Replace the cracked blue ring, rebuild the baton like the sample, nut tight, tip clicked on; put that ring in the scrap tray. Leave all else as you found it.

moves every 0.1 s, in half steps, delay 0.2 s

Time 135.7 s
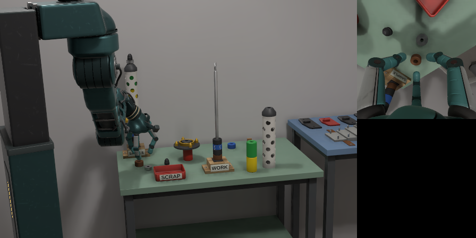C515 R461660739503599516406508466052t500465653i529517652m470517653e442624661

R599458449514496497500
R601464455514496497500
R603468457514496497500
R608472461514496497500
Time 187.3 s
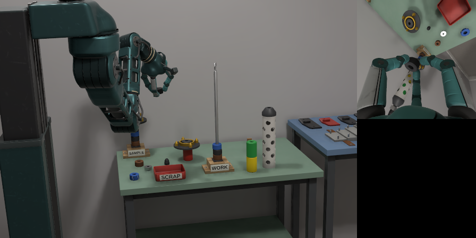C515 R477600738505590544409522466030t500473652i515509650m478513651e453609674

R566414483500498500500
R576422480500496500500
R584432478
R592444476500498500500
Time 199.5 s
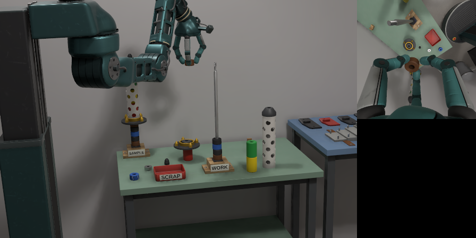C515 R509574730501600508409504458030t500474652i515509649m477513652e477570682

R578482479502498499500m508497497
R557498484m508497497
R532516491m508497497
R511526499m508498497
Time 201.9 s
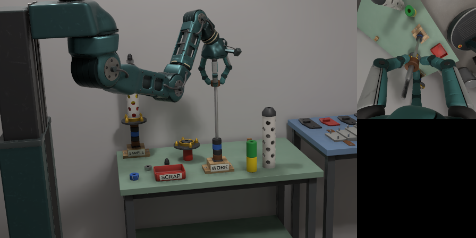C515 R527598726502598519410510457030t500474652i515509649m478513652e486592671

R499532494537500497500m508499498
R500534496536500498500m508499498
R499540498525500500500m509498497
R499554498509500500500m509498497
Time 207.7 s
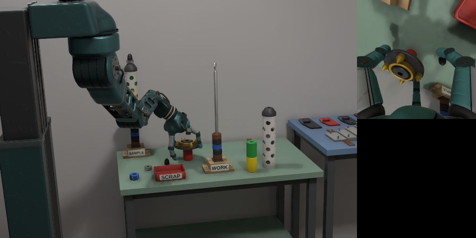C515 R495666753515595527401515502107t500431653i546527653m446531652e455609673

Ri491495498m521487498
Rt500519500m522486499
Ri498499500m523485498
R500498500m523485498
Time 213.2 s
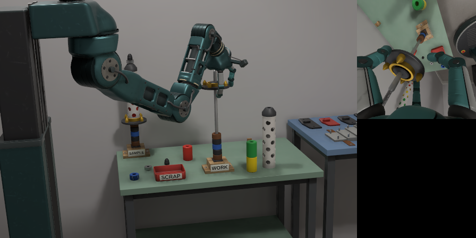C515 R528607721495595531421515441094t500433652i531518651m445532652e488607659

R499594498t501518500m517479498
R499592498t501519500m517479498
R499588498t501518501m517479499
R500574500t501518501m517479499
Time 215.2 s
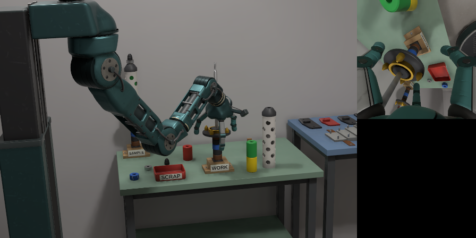C515 R528645721495595531421515441140t500419652i563536653m430541652e478624648

Rm504498500
hold
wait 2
R502486483
R502470467t500502500i497498500m503499500
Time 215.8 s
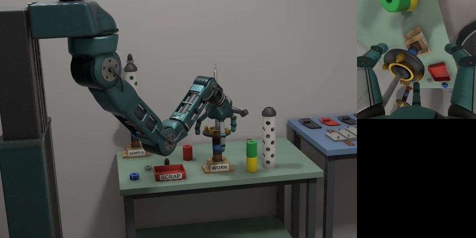C515 R528645721495595531421515441134t500424652i565537652m435538652e478624648

R492458461502504499500t500507500i492496500m507496500
R472454466502508499500t500511500i489494500m511494500
R444454481504512500500t500510500i489494500m511494500
R419458499509516500500t500507500i489494500m511494500
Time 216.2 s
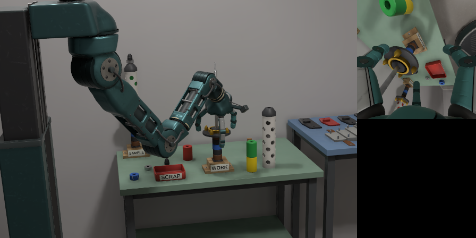C515 R526638714497595532419517443119t500431653i558533652m442534652e478626646

R404468517511522499500t500505500i489494500m511494500
R399480529512526498500t500505500i489494500m511494500
R405500544513530499500t500507500i489494500m511494500
R420522558515532498500t500509500i490494500m510494500
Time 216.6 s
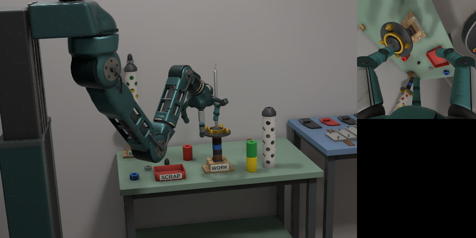C515 R508631716504592539412522458092t500440653i544526652m455526652e467630647

R442546569515530498500t500509500i491495500m509495500
R461562574514526497500t500509500i496498500m504498500
R480572575512524498500t500512500i497498500m504498500
R492576576511522499500t500512500
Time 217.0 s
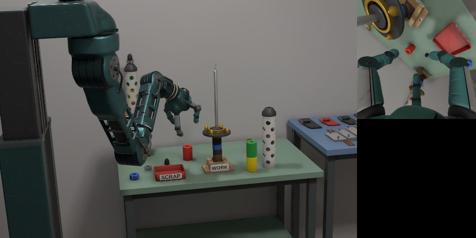C515 R494641732516587547405527482068t500453653i534520652m465520652e455632648

R497576573511520499500t500507498i488493497m512493497
R500574566511518499500t500501500i499500500m501500500
R502558552509514500500t500501501
R502540536507510501500t500501501
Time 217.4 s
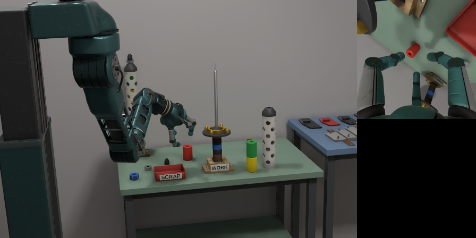C515 R494654745523583550404529496052t500462652i527516651m472516651e451630653

R502518520504506500500
R501506506
hold
hold
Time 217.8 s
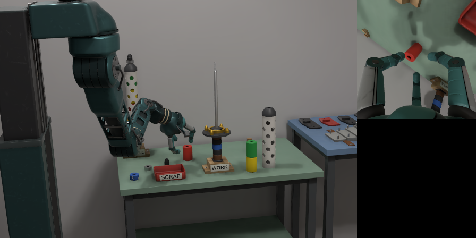C515 R494660750525582552404529501058t500462653i532518652m468519652e451628656

hold
hold
R502502499
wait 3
R505510509
R510524517
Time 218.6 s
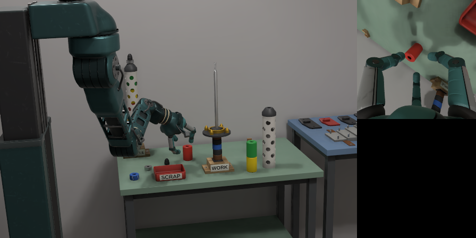C515 R494660750525582552404529502058t500462653i532518652m468519652e451628656

R514532524
R514536524t500503500i498499500m502499500
R513534523t500509500i493496500m507496500
R508530518t500504500i498499500m502499500
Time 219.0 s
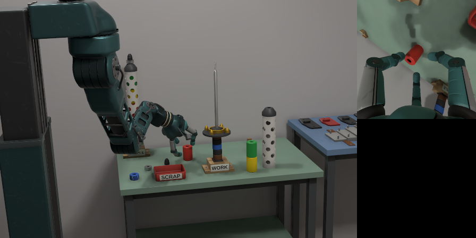C515 R496665754525582552404529502058t500463653i532518652m468519652e452624660

R504516511t500505499i494497499m506496499
Rt500507498i492495498m509495498
Ri492495498m509495498
Rt500506498i494496498
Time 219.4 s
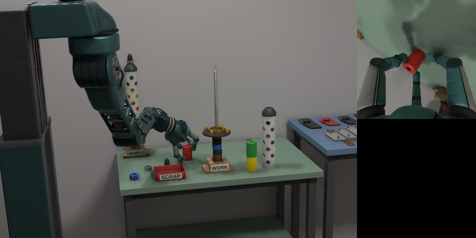C515 R498670757525582552404529501045t500470652i526515652m473515652e453621663

Rm507496497
hold
hold
R499478498
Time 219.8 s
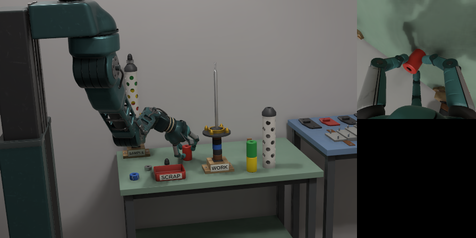C515 R498670757525582552404529502037t500471652i519511650m475514652e453621663

R501452497
R502420495500496500500
R503402489500494500500
R502390487500492500500
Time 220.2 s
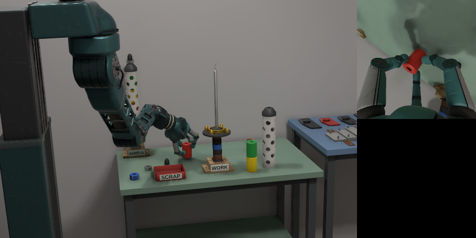C515 R498661756525582552404529501037t500471652i519511650m475514652e453622662

R504388486500490500500
R504388486500490500500
R503388485500492500500
R501388486500492500500
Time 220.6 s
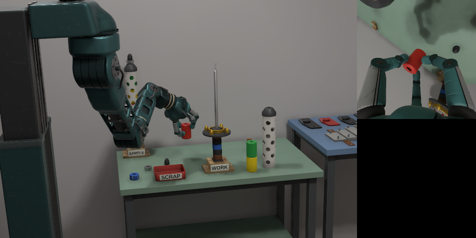C515 R498641754522582553404529495037t500471652i519511650m475514652e455622663

R504388486500490500500
R504388486500490500500
R503388485500490500500
R501388486498490501500
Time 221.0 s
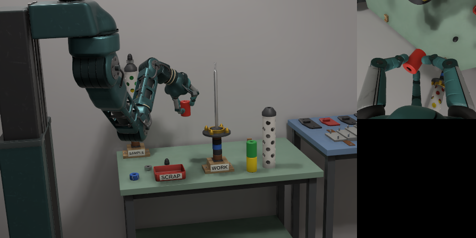C515 R499618751518582555405529489037t500471652i519511650m475514652e459615668

R503388485498492501500
R506388483500492500500
R510390481500490500500
R522394474500488500500
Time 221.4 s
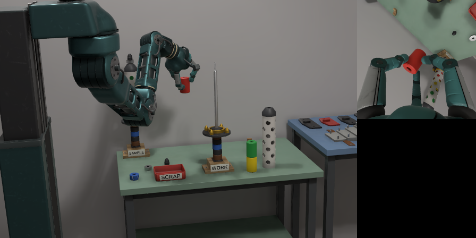C515 R499594748515582555406528483037t500471652i519511650m475514652e463603676

R536400466500488500500
R551414456500488500500
R565428448500488500500
R577448441500488500500
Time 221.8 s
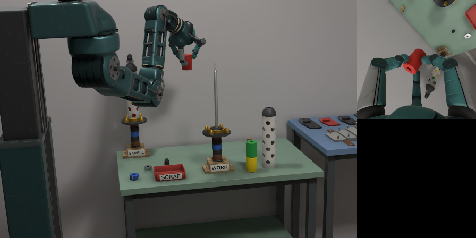C515 R504573742510582556408529475037t500471652i519511650m475514652e474589679

R583466440501490502500
R575484446501492502500
R559498458500494500500
R535516476502496499500
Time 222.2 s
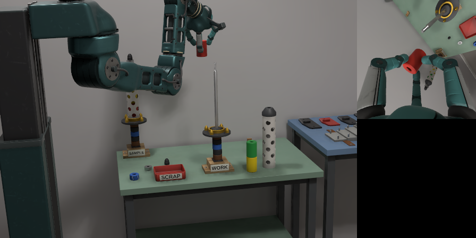C515 R520563730505582557410528468037t500471652i519511650m475514652e490582672

R515526489
R503522498500500500500
hold
hold
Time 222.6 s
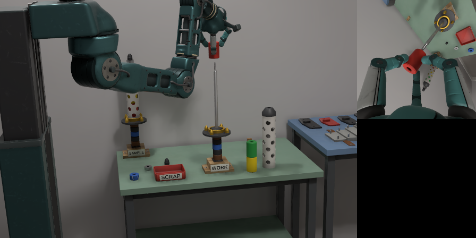C515 R527567725504582557411529465037t500471652i519511650m475514652e494586668

hold
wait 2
R498498501
hold
hold
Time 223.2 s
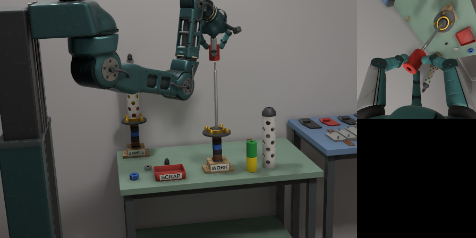C515 R527567726504582557411529466037t500471652i519511650m475514652e493586668

hold
R502510499
R502520499
R502530499
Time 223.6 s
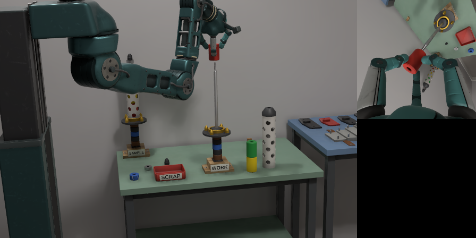C515 R527567726504582557411529466037t500471652i519511650m475514652e493587668

R502534499
R500544500
R500552500
R499560498
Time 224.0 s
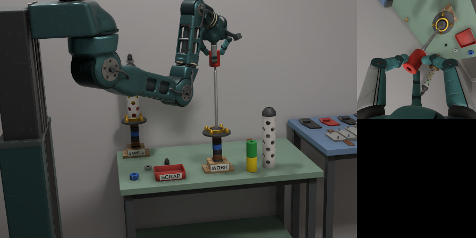C515 R527576726504582557411529466037t500471652i519511650m475514652e492593666

R499566498
R500578500
R500586500
R500592500
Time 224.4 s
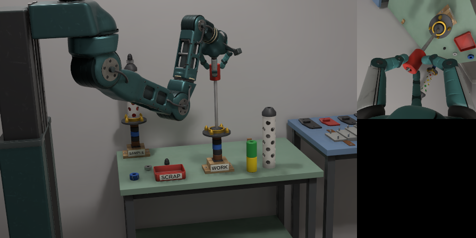C515 R527589726504582557411529466037t500471652i519511650m475514652e488604661

R500592500
R500592500
R499590498
R499586498
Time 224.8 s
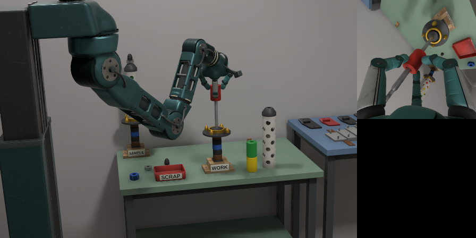C515 R527608726504582557411529466037t500471652i519511650m475514652e482617654

R500578500
R500560500
R500540500
R500528500
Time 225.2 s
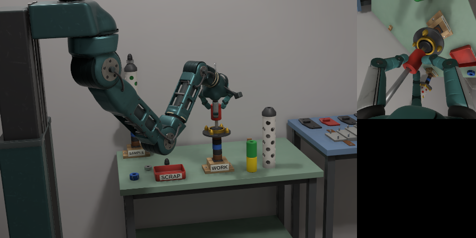C515 R527625726504582557411529466037t500471652i519511650m475514652e477625648

R497524499t500504499m505496498
R497514499t500501500m502499500
Rt500499500m499500500
R500500500t500499500i501501500m499501500
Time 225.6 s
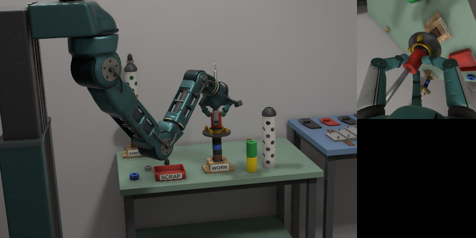C515 R527629725504582557411529466038t500470652i519511650m475515652e475627646

Rt500499500i502501500m498501500
Rt500498500i503502501m498501500
Rt500494500i508504501m495503500
Rt500494500i509505502
Rt500497500i509505502m496502500
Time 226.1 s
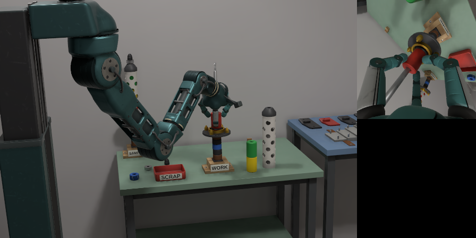C515 R527629726504582557411529466043t500467652i521512650m473516652e475627646

Rt500499500
Ri504502501
hold
hold
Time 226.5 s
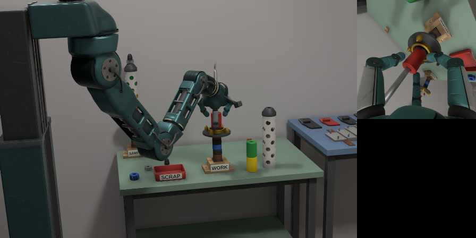C515 R527629726504582557411529466057t500463652i531518652m468518652e475627646

R501490481
R502482462
R515484448
R531496444500502500500
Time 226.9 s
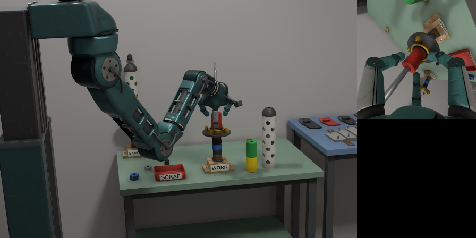C515 R527627721504582557411529466058t500463652i532518652m468518652e476628644

R552520450500506500500
R569542464500508500500
R574560472498508501500
R573570475500508500500
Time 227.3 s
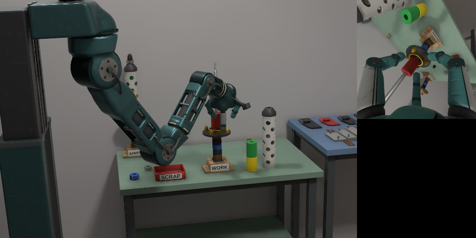C515 R537631712506582557409529469058t500463652i532518652m468518652e479629638

R566576479500508500500
R556574482500508500500
R541562486499506498500
R525546491501506497500
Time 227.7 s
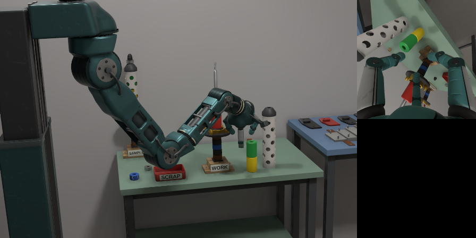C515 R551646708508582557408528473058t500463652i532518652m468518652e481630634

R511524496
R503508498
hold
hold
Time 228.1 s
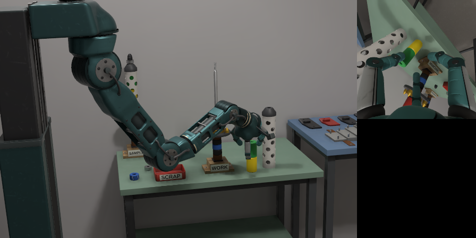C515 R554652706511582557407529476058t500463652i532518652m468518652e481631633

R502516512
R505532525
R507542533
R510546534
R507546533500500500500
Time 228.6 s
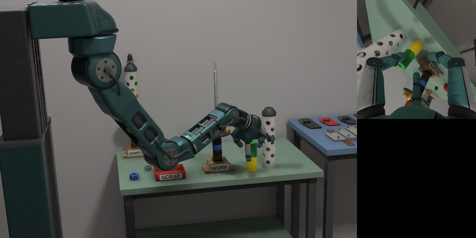C515 R555656709511582556407529476058t500463652i532518652m468518652e481630635

R506544531t500503500i498499500m502499500
R504540528t500508500i493496500m507496500
R506532522t500512500i490494500m510494500
R502520512t500502499i497498499m503498499
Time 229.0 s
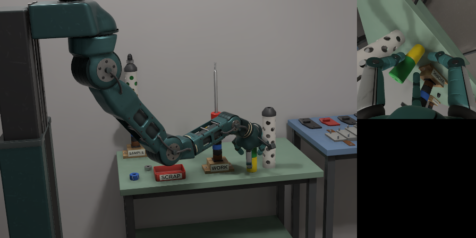C515 R557666716510582556407529476055t500465652i531518652m469518652e483627639

Rt500503498i495497497m504497498
Rt500504498i495497497m506497497
R500500500t500506498i494497498m507496498
hold
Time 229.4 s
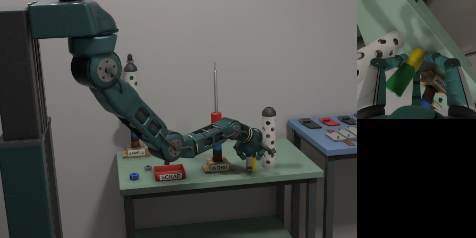C515 R557669719511582557407529476041t500470652i523513651m474515651e484626640

hold
Rt500506499
hold
hold
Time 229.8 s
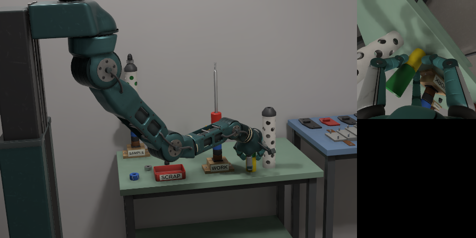C515 R557669719511582556407529476037t500471651i519511649m475514651e484626640

hold
hold
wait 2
R503502501
hold
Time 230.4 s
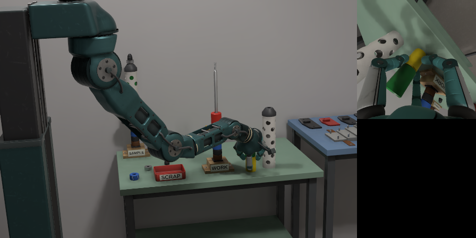C515 R557669719511582556407529476036t500472652i519511649m475515652e484626640

hold
hold
R499484498
R500462500
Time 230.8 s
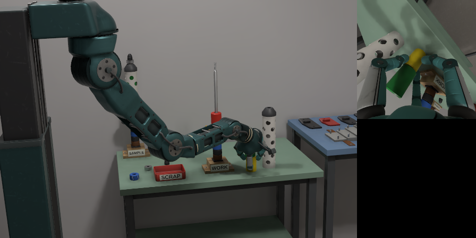C515 R557669719511582557407529476036t500472652i519511649m475515652e484625640

R503434501
R504414500
R506400499500502500500
R508392498t500504498m508496497
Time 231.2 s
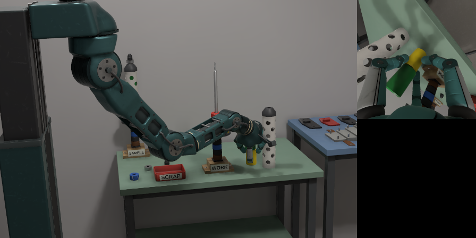C515 R558658718511582556407529476036t500472652i519511649m475515652e485625640

R509388500500502500500
R508390498500502500500
R508390498
R508390498500502500500
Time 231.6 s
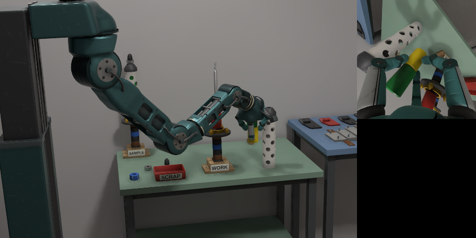C515 R559635718512582556407529477036t500471652i519511649m475514651e489620644

R508388498
R508388498501502502500
R510388497501502502500
R508388498500504500500
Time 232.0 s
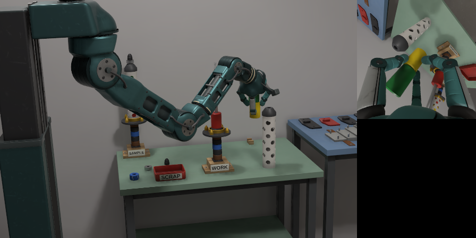C515 R561612718513582556407529479036t500471652i519511649m475514651e496610648

R503390498
R497390502500502500500
R484392504
R470396508500502500500
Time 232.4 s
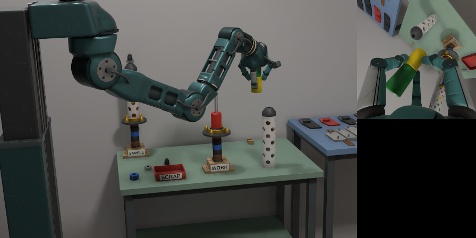C515 R562589718514582556406529481036t500471652i519511649m475514651e502595654

R449404510500504500500
R431416516
R415436520500502500500
R407454522500502500500
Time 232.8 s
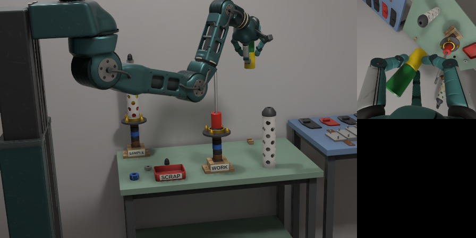C515 R552569720515582556406529483036t500471652i519511649m475514651e502583661

R406472521
R412482519500502500500
R431496516498502501500
R450506512
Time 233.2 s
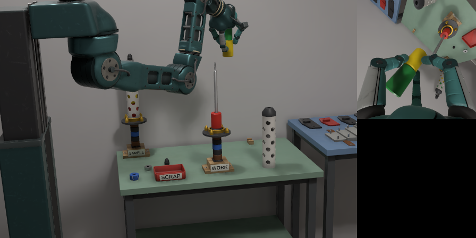C515 R531562725516582555406529484036t500471652i519511649m475514651e493582670

R473518506
R489524501
R497518499
R500506500
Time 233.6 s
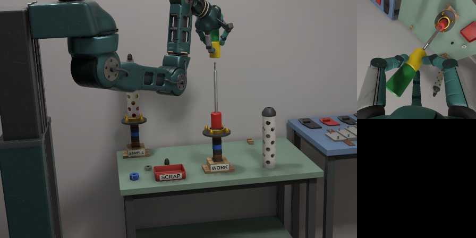C515 R526566726516582555405529484036t500471652i519511649m475514651e488585673

hold
hold
hold
hold
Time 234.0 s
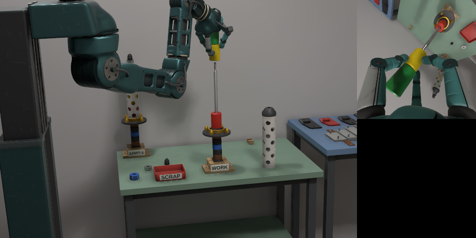C515 R526566726516582555405528484036t500471652i519511649m475514651e488586673

hold
R499498498
hold
hold
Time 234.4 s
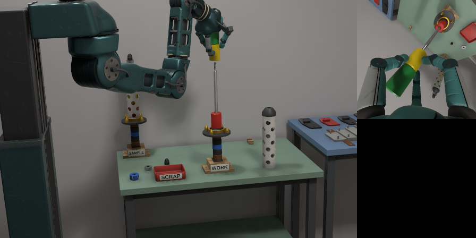C515 R526566726516582555405528484036t500471652i519511649m475514651e488586673

hold
R500510500
R499522498
R499532498
R502538499
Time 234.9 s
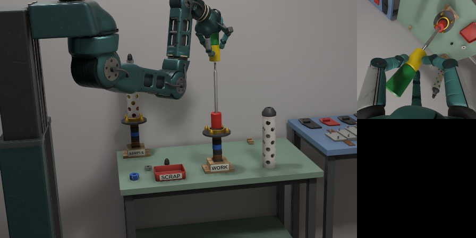C515 R526569726516582555405529484036t500471652i519511649m475514651e487588672

R502548499
R499554498
R499556498
R500556500
